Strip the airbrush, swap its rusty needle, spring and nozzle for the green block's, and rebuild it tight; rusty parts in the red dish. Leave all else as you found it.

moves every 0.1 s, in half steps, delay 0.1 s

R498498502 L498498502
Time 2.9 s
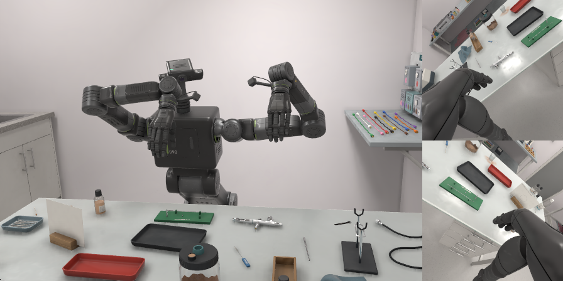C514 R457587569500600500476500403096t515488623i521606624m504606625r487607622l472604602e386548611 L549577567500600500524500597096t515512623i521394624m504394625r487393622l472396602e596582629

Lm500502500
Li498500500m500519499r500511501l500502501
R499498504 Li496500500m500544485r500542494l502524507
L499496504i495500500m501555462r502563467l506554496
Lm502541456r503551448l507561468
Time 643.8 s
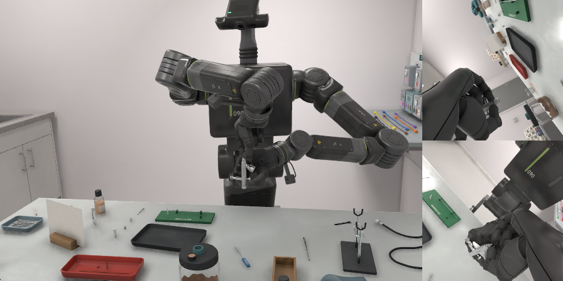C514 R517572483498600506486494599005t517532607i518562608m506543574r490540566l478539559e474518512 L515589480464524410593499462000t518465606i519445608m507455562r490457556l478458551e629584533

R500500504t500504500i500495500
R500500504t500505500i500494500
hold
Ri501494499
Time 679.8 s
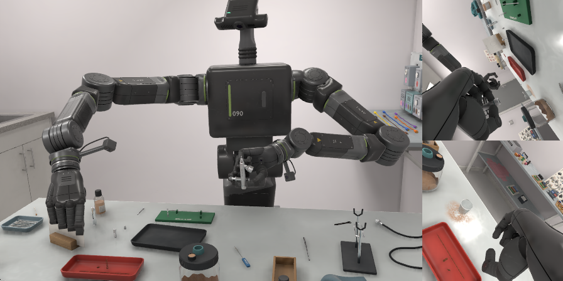C514 R423598436503600494528493404010t517529607i518564608m506544574r490540566l479539560e412532538 L515589480464529411593499462000t518465606i519445608m507455562r489457555l477458551e629581531

hold
hold
hold
hold
hold
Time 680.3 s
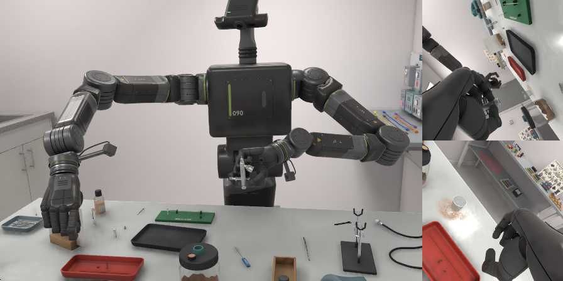C514 R422599435501600493522493403010t517529607i518564608m506544574r490540566l479539560e413531536 L515589481464529411593499462000t518465606i519445608m507455562r489457555l477458551e629581531

R505498502
R507496501
hold
hold
hold
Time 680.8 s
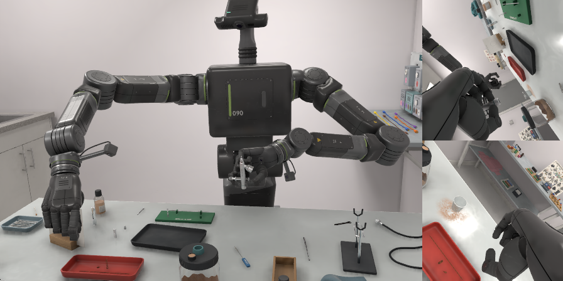C514 R423599435501600493523493403010t517529607i518564608m506544574r490540566l479539560e413530536 L515589480464529411593499462000t518465606i519445608m507455562r489457555l477458551e629581531

R499504498500504500500
R493510494500506500500
R485520487500512500500
R478528481500516500500
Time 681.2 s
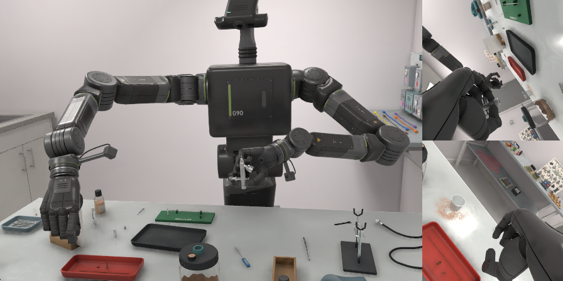C514 R422601434501600493520493402010t517529607i518564608m506544574r490540566l479539560e414531535 L515589481464529411593499462000t518465606i519445608m507455562r489457555l477458551e629581531

R473536475500520500500
R473540473500522500500
R473538473501520502500
R474532476501518502500
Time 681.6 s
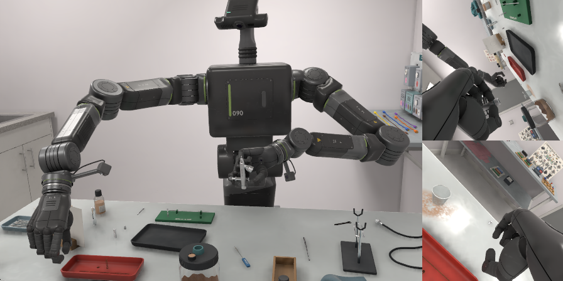C514 R416609429501600494505494400010t517529607i518564608m506544574r490540566l479539560e419537530 L515589480464529411593499462000t518465606i519445608m507455562r489457555l477458551e629581531

R482524484500514500500
R490514491498510501500
R495504498
hold
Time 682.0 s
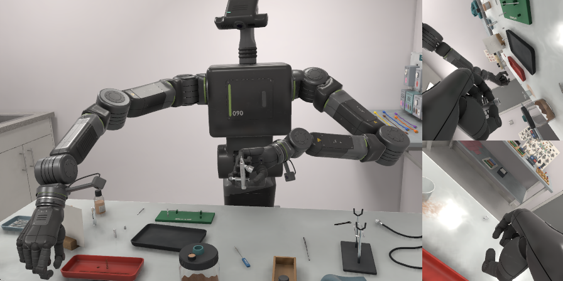C514 R412614425500600494496494400010t517529607i518564608m506544574r490540566l479539560e425544525 L515589480464529411593499462000t518465606i519445608m507455562r489457555l477458551e629581531

R503496503500500500500
hold
R503496501
hold
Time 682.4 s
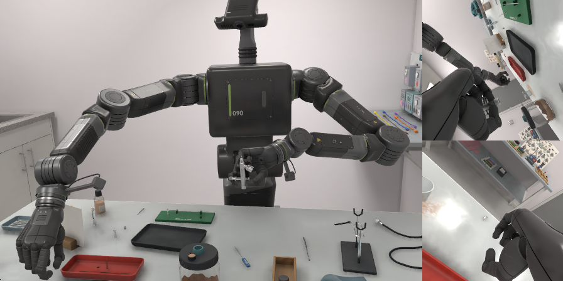C514 R412614425500600494496494400010t517529607i518564608m506544574r490540566l479539560e425544525 L515589481464529411593499462000t518465606i519445608m507455562r489457555l477458551e629581531

hold
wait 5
R500496504
R496496506 B500500501
R494496507500502500500 B500500503
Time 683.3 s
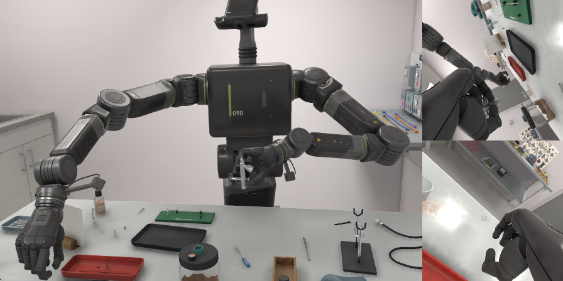C514 R411614425500600494496494400010t517529607i518564608m506544574r490540566l479539560e425544525 L515589480464529411593499462000t518465606i519445608m507455562r489457555l477458551e629581531

R491496510 B500500505
R489496514500502500500 B500500507
R483496516498504501500 B500500508
R481496517498504501500 B500500509
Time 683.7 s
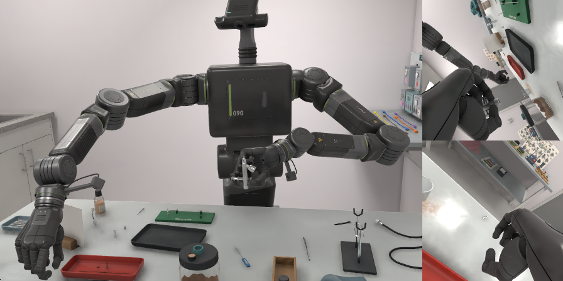C514 R412614425500600494496494400010t517529607i518564608m506544574r490540566l479539560e424543525 L516589480465529411593500464000t518465606i519445608m507455562r489457555l477458551e630581533

R478496520500504500500 B500500510
R475496523500504500500 B500500512
R471496525500506500500 Lt502483490i504516489 B500500514
R468496528500506500500e479484519 Lt502481488i504518487 B500500515
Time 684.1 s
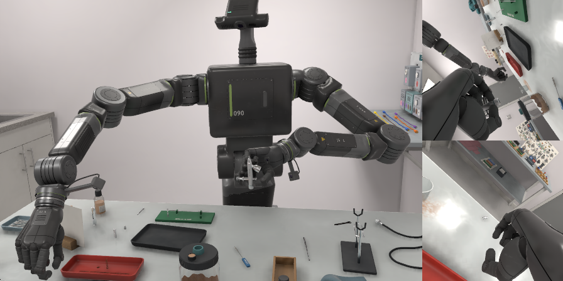C514 R412614425500600494496494400010t517529607i518564608m506544574r490540566l479539560e422542525 L520589480468529410594499467000t518465606i519445608m507455562r489457555l477458551e632581536

R466496530501506502500 Lt503479486i505519485 B500500516
R462496531501508502500 B500500517
R461496533500508500500 B500500518
R457496536500508500500 Lt502479487 B500500519
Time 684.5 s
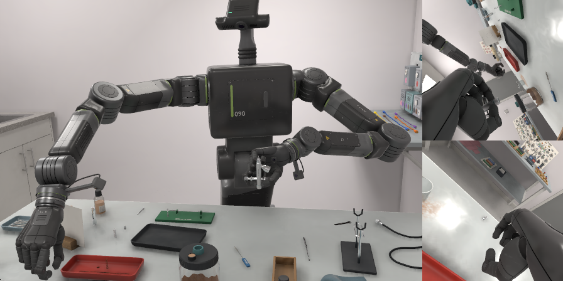C514 R412614425499600494496494400010t517529607i518564608m506544574r490540566l479539560e420539524 L526589480473529408596500471000t518464605i519445608m507455562r489457555l477458551e634581541

R455496538500508500500 B500500520
R453496538500508500500 B500500521
R451496539500508500500 B500500522
R449496541500510500500 B500500523
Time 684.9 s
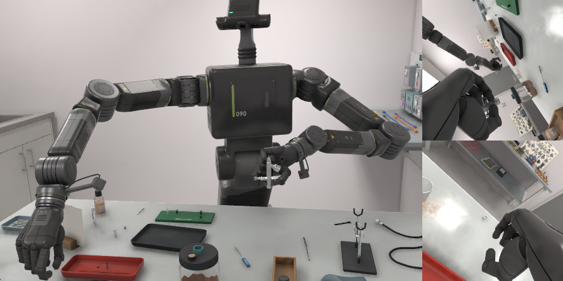C514 R412614425500600494497494400010t517529607i518564608m506544574r490540566l479539560e418537524 L532589480478529407597499477000t518464606i519445608m507455562r489457555l477458551e637581547

R449496544500510500500 B500500524
R449496543500510500500e471488534 B500500525
R446496545500510500500e471488535 B500500524
R445496544500510500500e472490532 B500500524
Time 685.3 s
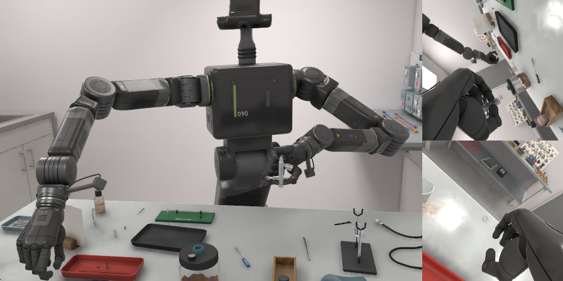C514 R413614424500600494497494400010t517529607i518564608m506544574r490540566l479539560e416535523 L540589480485529405599499484000t518464606i519445608m507455562r489457555l477458551e640581555

R445498544500510500500 B500500525
R444496544500510500500 B500500526
R444496546500510500500 B500500525
R445496545500510500500 B500500524
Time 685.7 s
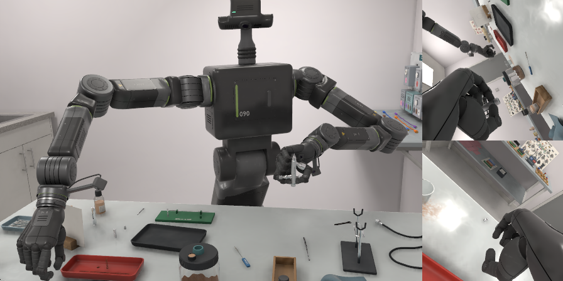C514 R413614424500600494497494400010t517529607i518564608m506544574r490540566l479539560e414533522 L549589481492529405600499492000t518464606i519445608m507455562r489457555l477458551e643581563

R444496544500510500500 B500500525
R446496543500510500500 B500500525
R445498544500510502500 B500500525
R448498545502508502500 B500500524
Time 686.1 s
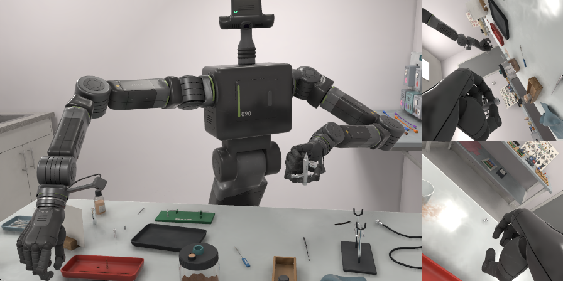C514 R413614424500600494497494400010t517529607i518564608m506544574r490540566l479539560e412534522 L557589483499529404600499499000t518464606i519445608m507455562r489457555l477458551e644581571

R449496542500508500500 B500500523
R451496541500508500500 B500500522
R452498540500510500500 B500500522
R455496537500508500500 B500500521
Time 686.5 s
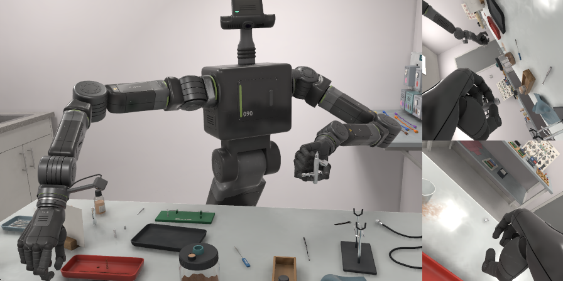C514 R413614424500600494497494400010t517529607i518564608m506544574r490540566l479539560e410537523 L564589485506529404600499506000t518464606i519445608m507455562r489457555l477458551e645581579

R457496534500508500500 B500500520
R458498534500508500500 B500500519
R462498532500508500500 B500500518
R464498529500506500500 B500500517
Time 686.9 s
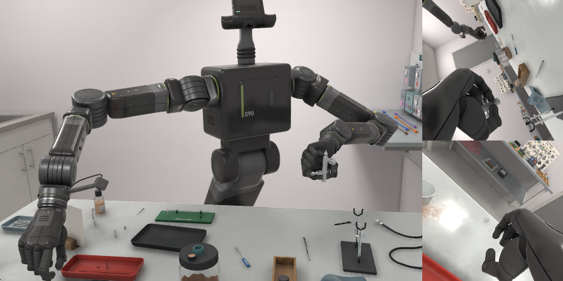C514 R414614424500600494497494400010t517529607i518564608m506544574r490540566l479539560e409542525 L570589487511529405599499512000t518464606i519445608m507455562r489457555l477458551e646581586

R465498527500506500500e487528531 B500500516
R469496525500506500500 B500500514
R473498523 B500500513
R475498521500504502500 B500500512
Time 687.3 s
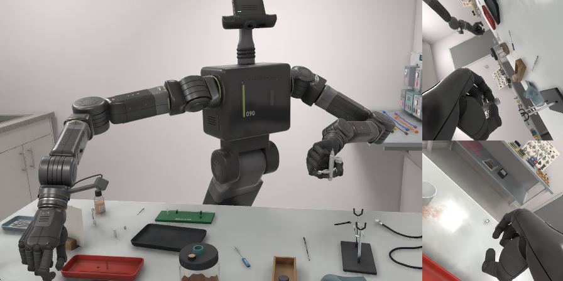C514 R414614423500600494497494400010t517529607i518564608m506544574r490540566l479539560e409548526 L575589489516529406599499516000t518464606i519445608m507455562r489457555l477458551e646581592

R477498517500504500500 B500500510
R482496515500504500500 B500500509
R486498514 B500500507
R490498511500502500500 B500500506
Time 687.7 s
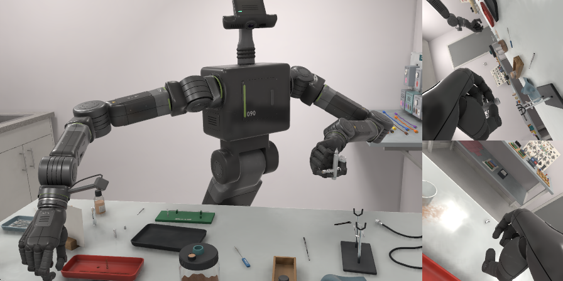C514 R414614423500600494498494400010t517529607i518564608m506544574r490540566l479539560e409551527 L578589491519529406598499519000t518464606i519445608m507455562r489457555l477458551e646581596

R493498507 B500500504
R495496505500502500500
hold
hold
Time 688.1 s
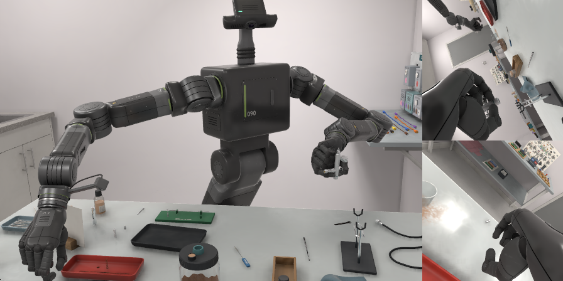C514 R414614423500600494498494400010t517529607i518564608m506544574r490540566l479539560e410552527 L579589491519529406598499520000t518464606i519445608m507455562r489457555l477458551e646581597

hold
R501500494500506500500t500498500i499502500
R503502484500514500500
R503506470500524500500e515462458
R503510458500534502500e525446435
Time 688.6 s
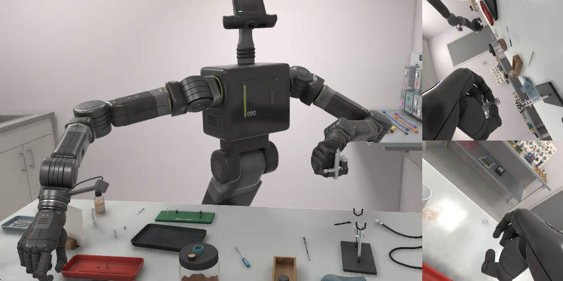C514 R414615421500600494491494401012t517528607i517566608m506544574r490540566l479539560e410551525 L579589491519529406598499520000t518464606i519445608m507455562r489457555l477458551e646581597

R505514448500542502500
R506516442500544502500
R506516442500544500500e565480416 Le498502498
R505518448500542500500e568500425
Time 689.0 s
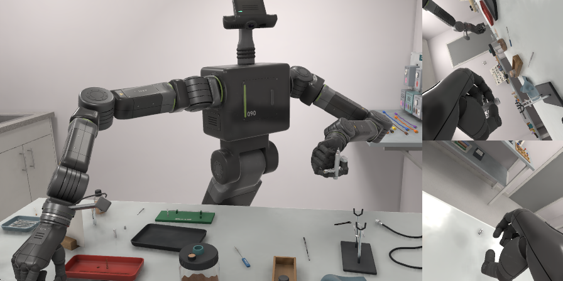C514 R414618410498600495463494407012t517528607i517566608m506544574r490540566l479539560e418541510 L579589491519529406598499520000t518464606i519445608m507455562r489457555l477458551e646581597

R504522464500534500500e557516443
R502514474498524502500e544516459
R500512488e526514476
R500506498500504500500e512510492
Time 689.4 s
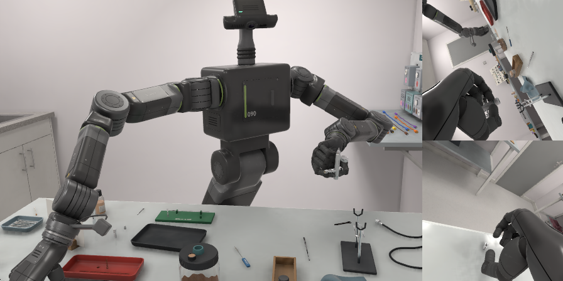C514 R415622402497600495444494417012t517528607i517566608m506544574r490540566l479539560e430542498 L579589491519529406598499520000t518464606i519445608m507455562r489457555l477458551e646581597

R499502504e503508496
Re500502500
R502496502
hold
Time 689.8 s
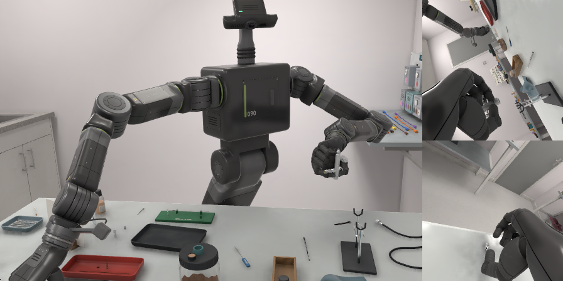C514 R415624402497600495443494418012t517528607i517566608m506544574r490540566l479539560e431543497 L579589491519529406598499520000t518464606i519445608m507455562r489457555l477458551e646581597

hold
hold
R499500504500502500500
R499504504500504502500
R501512504500508502500
